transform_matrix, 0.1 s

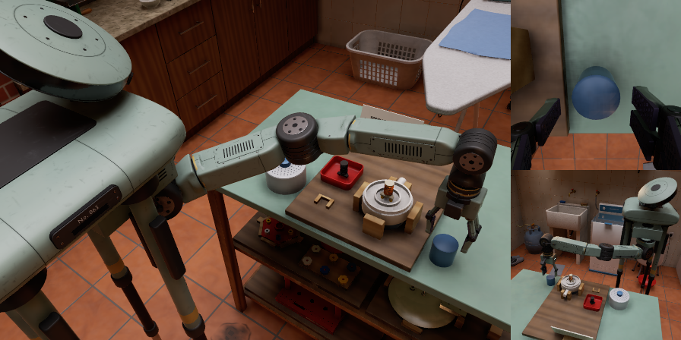R 532 -606 910, 0 0 -100, -4 -100 0, 72. Camera -187 -663 1696, 58 49 -66, 57 -81 -10
matrix: 0.999 -0.044 -0.001 0.532 -0.044 -0.999 0.000 -0.606 -0.001 0.000 -1.000 0.910; gripper: 0.072

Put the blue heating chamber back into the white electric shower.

matrix: 0.999 -0.044 0.000 0.532 -0.044 -0.999 -0.002 -0.607 0.000 0.002 -1.000 0.908
